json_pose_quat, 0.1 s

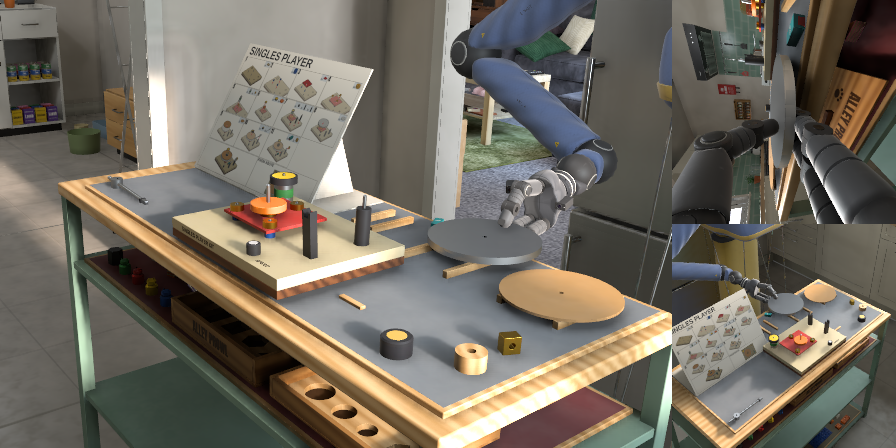R 442 -258 28, 97 18 -19, -18 -5 -98, 10, tips 0 -18 174, 15 14 190, -15 13 190. Base. Camera 1515 590 500, -59 -73 -33, -78 62 3
{"arm": {"position": [0.442, -0.258, 0.028], "rotation": [0.487, -0.595, 0.490, -0.411], "gripper": 0.010, "thumb": [0.000, -0.018, 0.174], "index": [0.015, 0.014, 0.190], "middle": [-0.015, 0.013, 0.190]}, "base": [0.000, 0.000, 0.000]}

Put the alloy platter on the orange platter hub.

{"arm": {"position": [0.442, -0.258, 0.029], "rotation": [0.487, -0.595, 0.489, -0.411], "gripper": 0.000, "thumb": [0.000, 0.006, 0.164], "index": [0.015, 0.015, 0.190], "middle": [-0.015, 0.014, 0.190]}}
